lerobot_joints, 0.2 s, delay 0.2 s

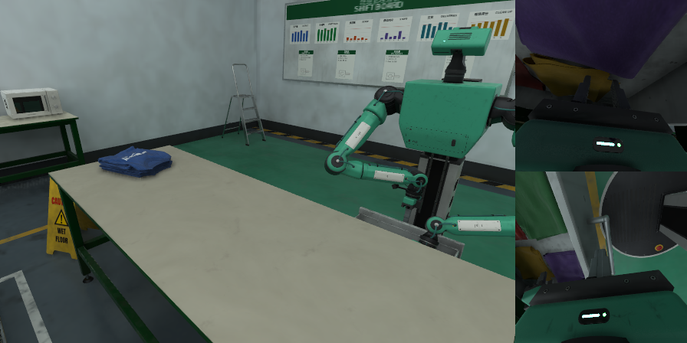R joints 47 16 -121 124 24 -91 33, 193 -28 723, 17 -1 -99, -99 0 -17, 0. L joints 23 32 -77 101 -3 -65 83, 455 105 650, 54 -6 -84, -1 100 -7, 40. Torso joints 688. Base. Camera 1565 293 1459, -68 -64 -37, -69 73 0
{"right_j1.pos": 46.6, "right_j2.pos": 15.6, "right_j3.pos": -120.9, "right_j4.pos": 123.7, "right_j5.pos": 23.8, "right_j6.pos": -91.5, "right_j7.pos": 33.4, "right_grip.pos": 0, "left_j1.pos": 23.0, "left_j2.pos": 32.3, "left_j3.pos": -77.4, "left_j4.pos": 101.3, "left_j5.pos": -2.8, "left_j6.pos": -64.8, "left_j7.pos": 82.8, "left_grip.pos": 36, "t1.pos": 688.3, "forward.pos": 0.0, "left.pos": 0.0, "turn_left.pos": 0.0}

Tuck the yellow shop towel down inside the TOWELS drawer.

{"right_j1.pos": 46.6, "right_j2.pos": 15.6, "right_j3.pos": -120.9, "right_j4.pos": 123.7, "right_j5.pos": 23.8, "right_j6.pos": -91.5, "right_j7.pos": 33.5, "right_grip.pos": 0, "left_j1.pos": 23.0, "left_j2.pos": 32.0, "left_j3.pos": -77.3, "left_j4.pos": 100.4, "left_j5.pos": -2.7, "left_j6.pos": -64.0, "left_j7.pos": 82.7, "left_grip.pos": 36, "t1.pos": 688.3, "forward.pos": 0.1, "left.pos": -0.1, "turn_left.pos": 0.0}
